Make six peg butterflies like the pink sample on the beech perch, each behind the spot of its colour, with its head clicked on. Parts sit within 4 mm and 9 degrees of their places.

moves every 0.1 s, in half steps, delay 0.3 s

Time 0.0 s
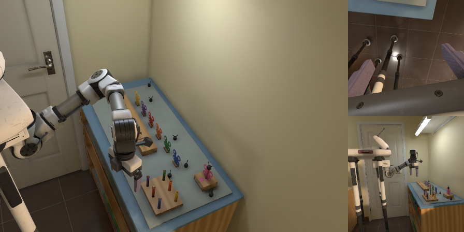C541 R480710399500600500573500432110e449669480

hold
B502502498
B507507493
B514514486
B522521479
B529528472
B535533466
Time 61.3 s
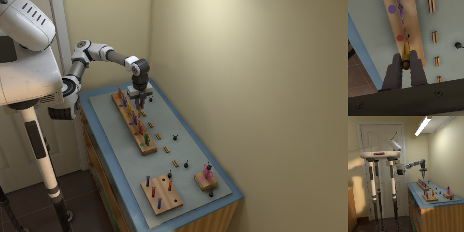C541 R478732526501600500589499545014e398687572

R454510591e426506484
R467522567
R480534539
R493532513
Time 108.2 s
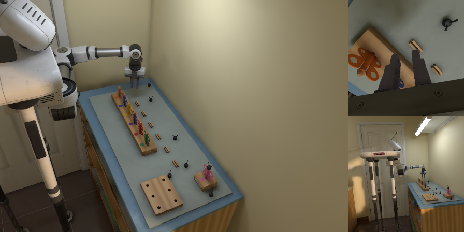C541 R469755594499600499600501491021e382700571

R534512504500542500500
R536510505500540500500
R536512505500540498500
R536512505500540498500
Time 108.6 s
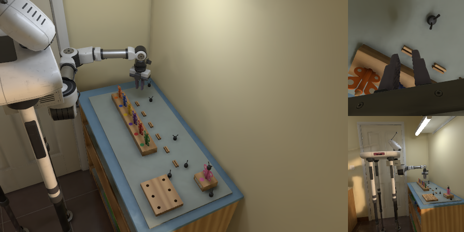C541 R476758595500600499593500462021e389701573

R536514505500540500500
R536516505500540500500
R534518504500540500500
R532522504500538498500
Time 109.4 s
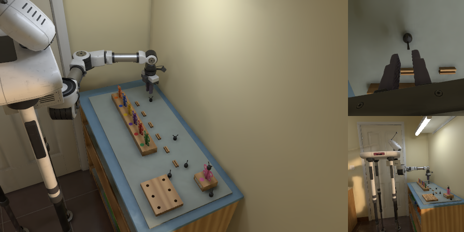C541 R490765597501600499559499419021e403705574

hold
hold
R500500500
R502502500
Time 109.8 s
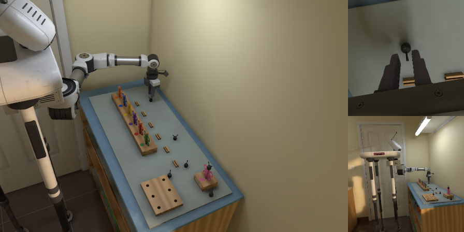C541 R491769597500600500554500416021e404707574

R502512500
R500524498
R500532498
R500532500
R500522500
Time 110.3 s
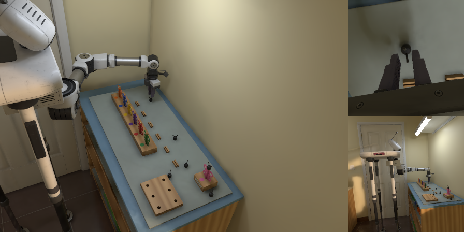C541 R492772597500600500554500416021e405709574

hold
hold
R500500500500500500480
hold
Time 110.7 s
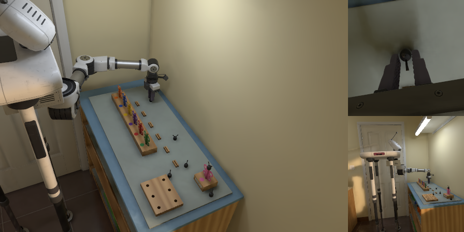C541 R492776597500600500554500416021e405711574

R500500500
hold
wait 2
R500500500
R496486499500496500500
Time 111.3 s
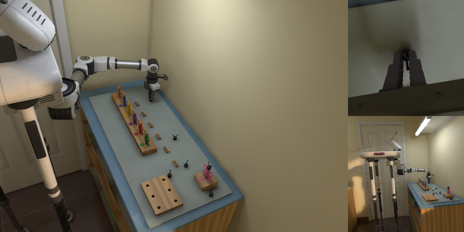C541 R492776597500600500554500416004e405711574

R493468497500492500500
R484454489500482500500
R477452483500472500500e473484501
R469456480500464500500
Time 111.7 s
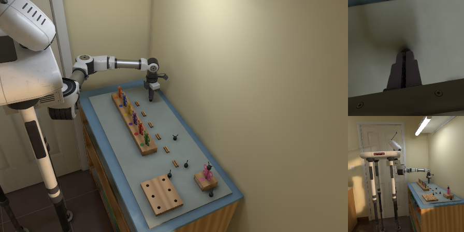C541 R491773596500600500556500417004e404709574

R466462477498462500500
R464466477498460502500
R466470477500460502500
R466472477500460500500
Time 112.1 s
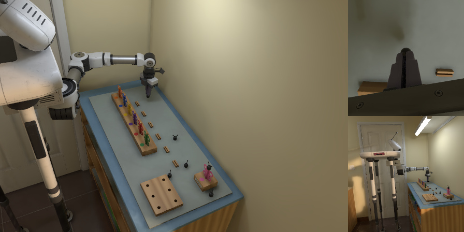C541 R485764592501600500574500432004e397705574

R464472475500460500500
R464470475498458500500
R466470477500458500500
R466472477500460500500
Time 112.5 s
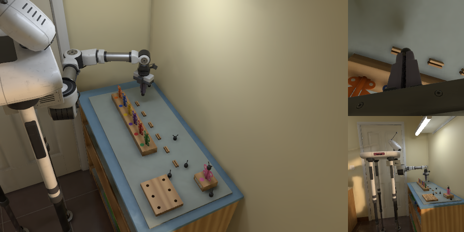C541 R478758588501600500590500456004e389702573

R466472477500460502500
R464472477498460502500
R464472477498460500500
R464470477500460500500
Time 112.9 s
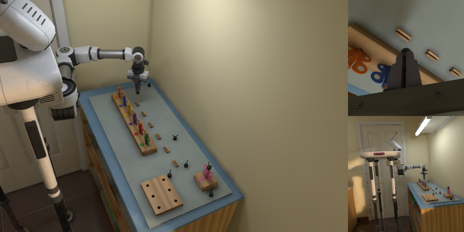C541 R471751583500600500599500484004e382698571

R466470475500460500500
R466472475500458500500
R466474477498460500500
R467478480500462500500
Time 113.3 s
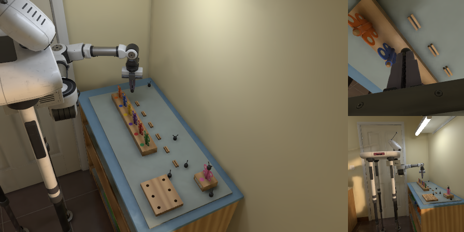C541 R463745578500600500599500513004e374694568

R471484480500466500500
R480500486500476502500
R487512491498486502500
R494514497
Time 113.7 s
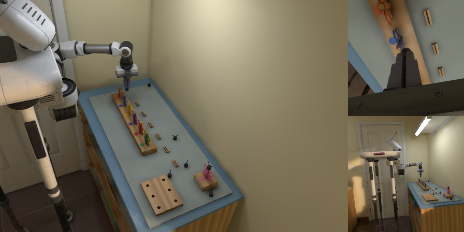C541 R457741573501600500592499539004e367690565

hold
hold
hold
R500510500
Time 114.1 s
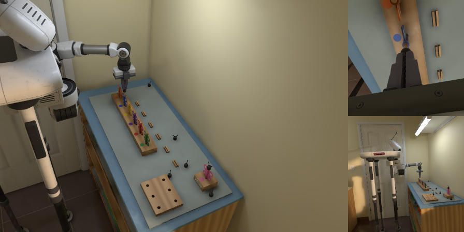C541 R455743572500600499589500545004e366691564

R500520502
R500526502
R500526500502500500500
R500524500
R500520500
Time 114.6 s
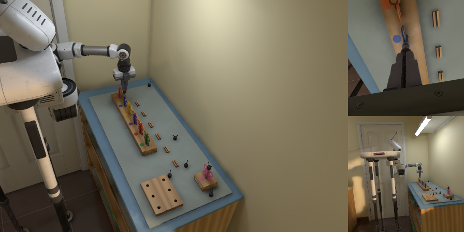C541 R455746572500600499589500545004e366692565

R500520500
R500522500
R500526500
R500526502
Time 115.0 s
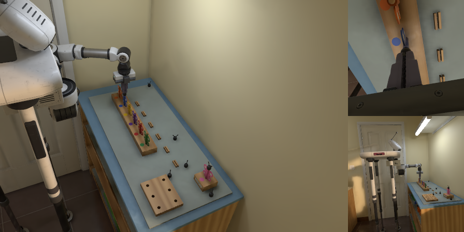C541 R455749572500600500589500545004e365694565

hold
R500526502
hold
hold
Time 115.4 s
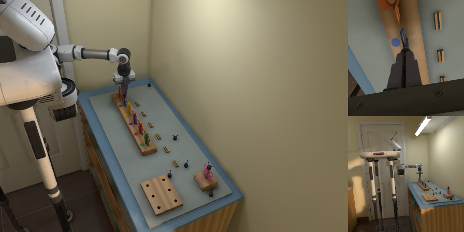C541 R455750572501600500589499545004e365695565

R500514500
R500502500500500500517
R500500500
hold
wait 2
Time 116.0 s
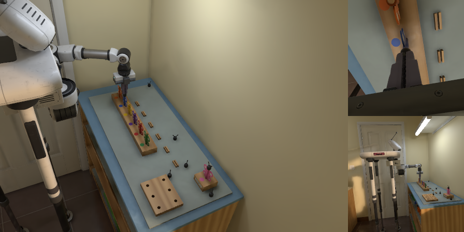C541 R455750572501600500589499545004e365694565

hold
R500496500
R500482500
R502468498500498500500
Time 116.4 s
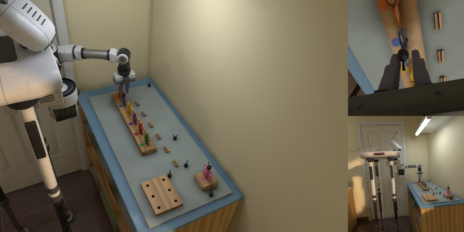C541 R455750572501600500589499545021e365694565

R517458487498490500500
R538458473500482500500
R559480458500472500500
R571506450500464500500
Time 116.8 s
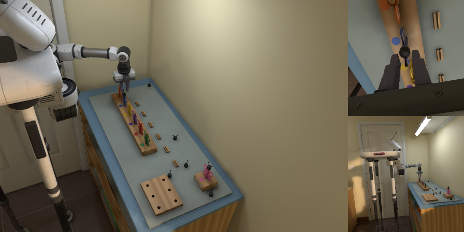C541 R455746572501600500589499546021e366691565

R573522447500462500500e577498523
R574526445500462500500
R576528445500462500500
R578528445500460500500
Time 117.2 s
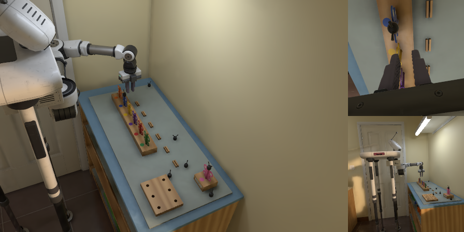C541 R467743563500600500577500564021e380688569

R576528445500460498500
R576528445500460498500
R575526447500462498500
R576526445500462500500
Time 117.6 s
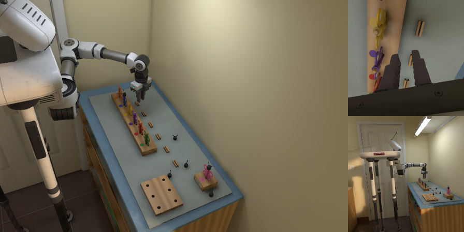C541 R483749552500600500557500582021e398687572

R576526445500462500500
R576526445500462498500
R573526447500460498500
R573528447500460498500
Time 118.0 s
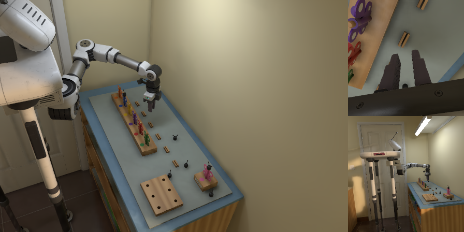C541 R498754541500600500532500595021e417687571

R576528445500462498500
R574528445498462498500
R569526450498464498500
R559526458500470500500
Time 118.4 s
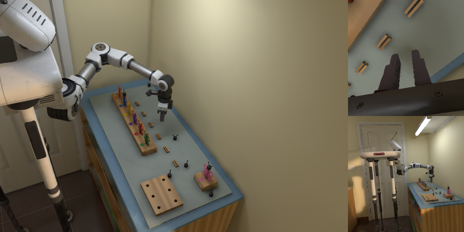C541 R513760530500600500505500600021e435689566

R542528469500480500500
R524530482500488498500
R509520494500494498500
hold
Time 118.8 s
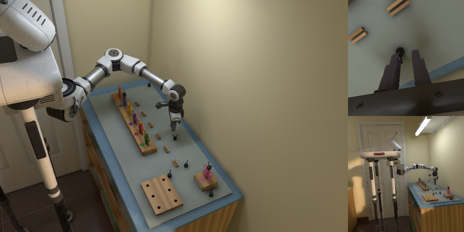C541 R527766520500600500482500598021e449692560

hold
hold
R500512500500498500500
R498524500500496500500
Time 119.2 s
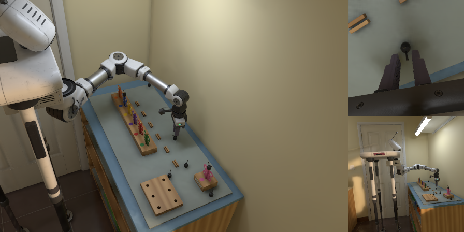C541 R529769519500600500478500597021e450694560

R498534500
R500532500
R500522500e502520502
R500508500
hold
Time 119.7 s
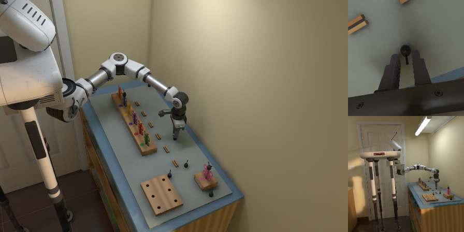C541 R528774519500600500476500597021e451697560

R500500500500500500480
hold
hold
hold
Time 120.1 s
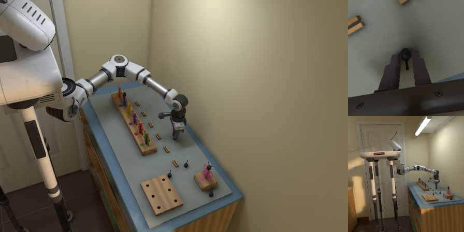C541 R528776519500600500476500597021e451698560

hold
hold
R500500500
R494488501500504500500
R485472503500510500500
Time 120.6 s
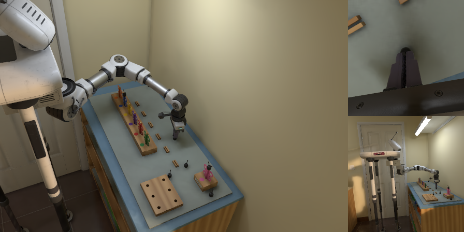C541 R528776519500600500476500597004e451698560

R472460509500520500500
R459460513500530500500
R448462517500536500500
R442462517500538502500
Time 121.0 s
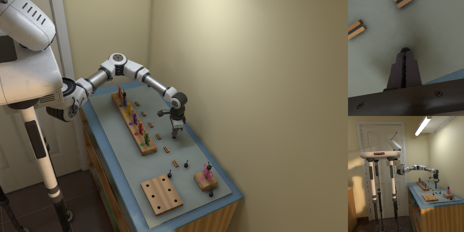C541 R526771519501600500483500599004e448695562

R441464519500540502500
R441464519500542502500
R441466519500542502500
R442464517500542500500
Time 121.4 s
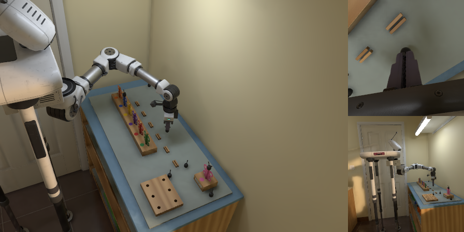C541 R514763523501600500510500600004e436690566

R442466517500540500500
R440466517500540502500
R441466519500540502500
R441466519500542500500
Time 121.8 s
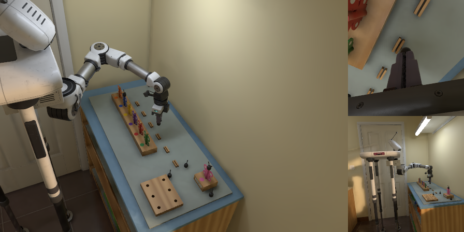C541 R502756527501600500539500592004e423687570

R441464519500542500500
R442464517500540502500
R442466517500540502500
R442468517500540502500
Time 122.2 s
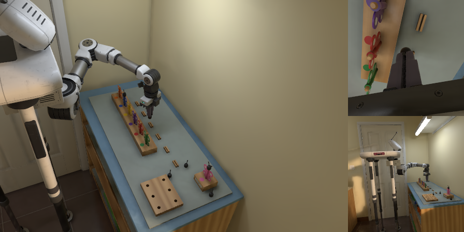C541 R490748531501600500564499577004e409685571

R446472518500538500500
R452478515500534500500
R465496512500524502500
R478512506500514502500
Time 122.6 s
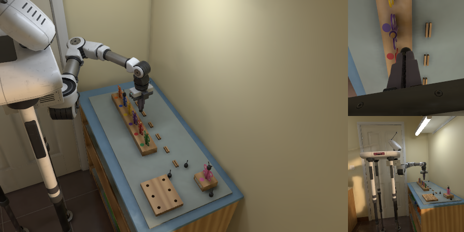C541 R478742534501600500583499556004e396685571

R491514502
R498506502500502500500
hold
hold
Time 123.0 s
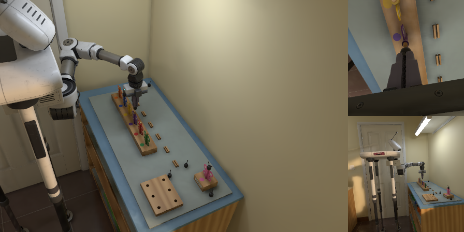C541 R473742536500600500589500545004e390687571

R500510500
R500520500
R500528500
R502528498
R502524500
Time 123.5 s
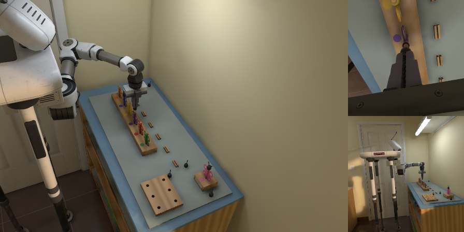C541 R473744536500600500589500545004e390688571

R500520500
R498520500
R500522500
R500526502
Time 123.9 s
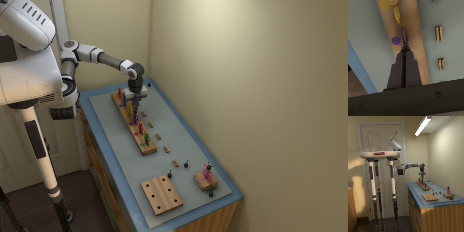C541 R474749536501600499589500545004e391690572

R500526500
hold
R500526502
hold
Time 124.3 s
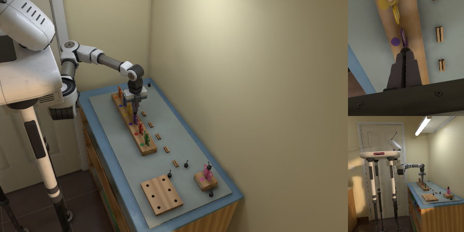C541 R474750536501600499589499545004e391691572

hold
R498512502
R498502502502500502517
R500500500
hold
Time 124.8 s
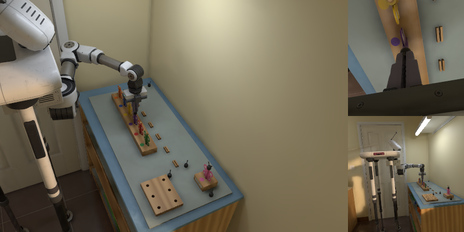C541 R474750536501600499589499545004e391691572

hold
hold
hold
R500496500
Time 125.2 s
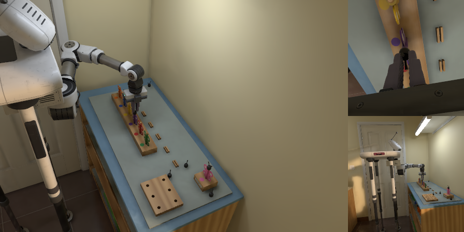C541 R474750536500600500589500545021e391691572

R500482500
R503468496
R521460477500506500500
R541464455500512500500
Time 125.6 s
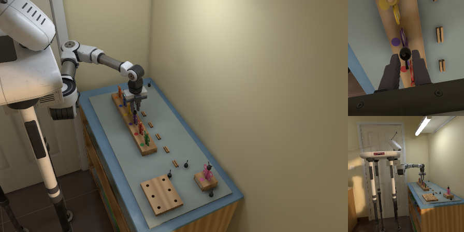C541 R474750536500600500589500545021e391690572

R563478435500516502500
R574492422498520502500
R579500415498522502500
R579502415500522502500
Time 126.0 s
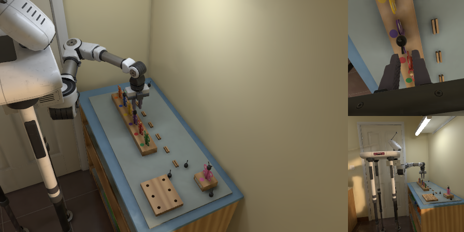C541 R479742530500600500592500540021e403685572

R579500417500520502500
R579500417500520502500
R579502417498520502500
R579502417500522502500
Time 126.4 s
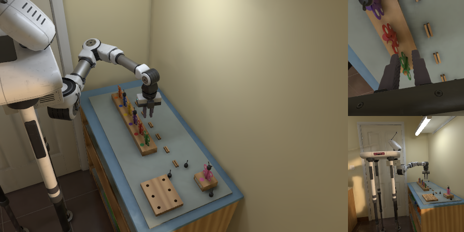C541 R495742513498600500597502526021e428683567

R577502417500522502500
R577500417500522500500
R577502417498520500500
R579502417500520502500
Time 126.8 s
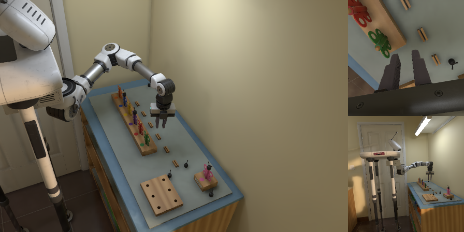C541 R511742496495600500599504511021e451684556

R579502417500520502500
R579500417500522500500
R576500419500522500500
R576500419500520500500
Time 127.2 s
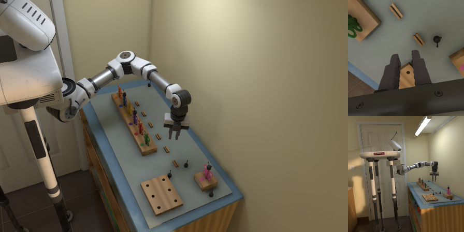C541 R527743479494600500600506497021e470685541

R578500419500520502500
R578500419500522502500
R578502419500522500500
R578502421500520500500
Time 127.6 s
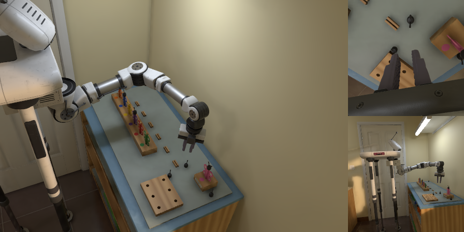C541 R543743462493600501598508482021e484688520

R570506430500518500500
R561512438500516500500
R550524449500514500500
R540556461500510498500
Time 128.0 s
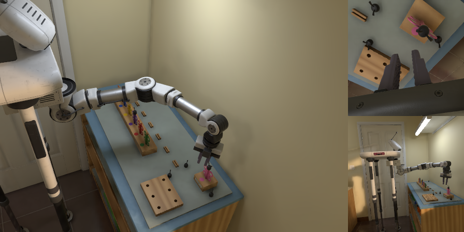C541 R559743446491600503594510467021e492691492

R529586475500506498500
R518598491
R508588500
R504566503
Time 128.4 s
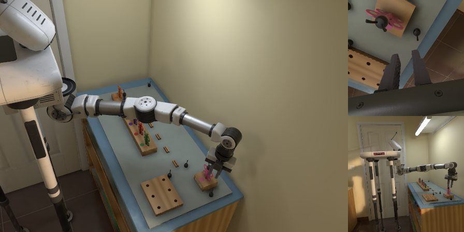C541 R568751436491599504591510459021e492699470

R500544500
R500522500
hold
R502500500
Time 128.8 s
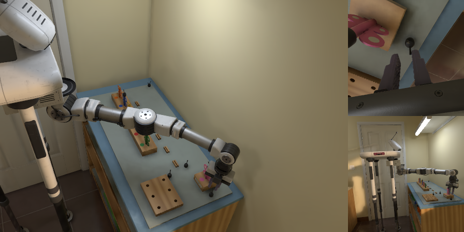C541 R570768435491600504591510459021e492706468

hold
R500500500502502500500
hold
R500500500500500500500
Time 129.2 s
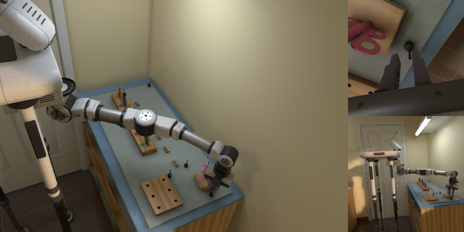C541 R570769435491600504591510459021e492707468

R500504500
R502516500
R504526501500502500500
R504532501
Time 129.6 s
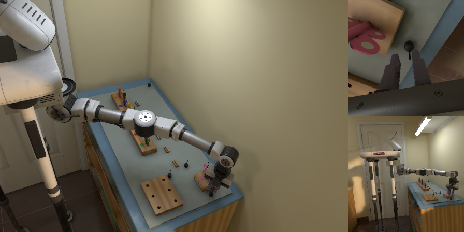C541 R570769435491600504590510458021e492707467

R502530500
R502518500
R500506500
hold
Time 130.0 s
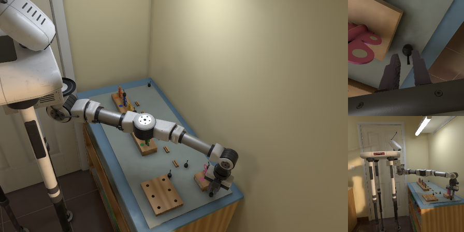C541 R570775435491599504590510458021e491710464

R500500502500500500480
hold
hold
hold
